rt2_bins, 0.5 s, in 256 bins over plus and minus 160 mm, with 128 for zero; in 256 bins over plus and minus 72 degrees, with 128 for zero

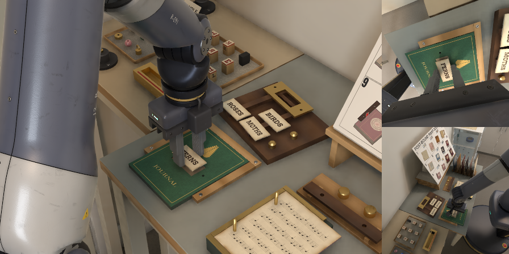R 425 160 32, -1 0 -100, 99 -12 -1, 29. Camera -31 -360 686, 50 56 -65, 72 -69 -4

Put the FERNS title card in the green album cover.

0 128 129 123 128 128 127 197
